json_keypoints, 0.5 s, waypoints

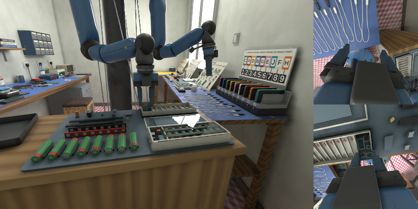R 413 -46 912, 0 0 -100, -31 -95 0, 36. L 379 360 1008, 13 6 -99, 65 -76 4, 94. Base. Camera 926 -296 1102, -81 48 -33, 51 86 1
{"right": {"points": [413.6, -46.7, 1032.4, 421.9, -19.6, 912.4, 404.5, -73.1, 912.3]}, "left": {"points": [363.1, 352.7, 1126.3, 416.3, 316.6, 1010.0, 342.2, 403.1, 1005.2]}, "base": [0.0, 0.0, 0.000]}

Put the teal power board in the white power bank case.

{"right": {"points": [418.0, -47.4, 1028.3, 428.6, -13.1, 908.4, 406.6, -80.9, 908.3]}, "left": {"points": [363.3, 352.8, 1126.2, 416.5, 316.6, 1009.9, 342.4, 403.1, 1005.1]}, "base": [0.1, 0.0, 0.000]}
